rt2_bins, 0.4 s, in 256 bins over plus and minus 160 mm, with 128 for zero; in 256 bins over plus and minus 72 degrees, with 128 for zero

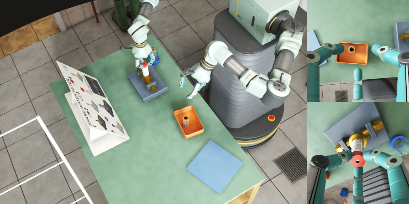R 614 -120 183, 0 0 -100, -88 -47 0, 21, tips 0 -18 146, 16 10 146, -15 10 146. L 541 173 252, 54 -5 -84, 35 -90 28, 55, tips 0 36 146, 31 -18 147, -31 -18 146. Camera 1020 938 1603, -20 -50 -84, -87 49 -9

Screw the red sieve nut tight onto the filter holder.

0 128 128 128 128 128 47 245 128 128 128 128 127 128 128 127 128 128 128 128 128 128 128 155 128 128 128 128 128 128 128 128 128
